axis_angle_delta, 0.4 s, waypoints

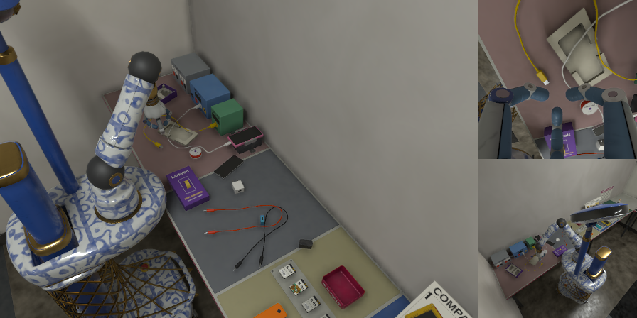R 349 330 97, 10 -3 -99, 76 -64 10, 29, tips 0 -23 132, 19 12 133, -20 11 133. Base. Camera 18 -869 1180, 35 59 -73, 86 -51 0

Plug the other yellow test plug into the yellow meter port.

position: -2.6 0.6 -3.5; rotation: -0.23 0.42 -0.88 8.5; gripper: 3.0; index: 0.1 0.0 0.0; middle: 0.0 0.0 0.0
base: 0.0 0.0 0.0
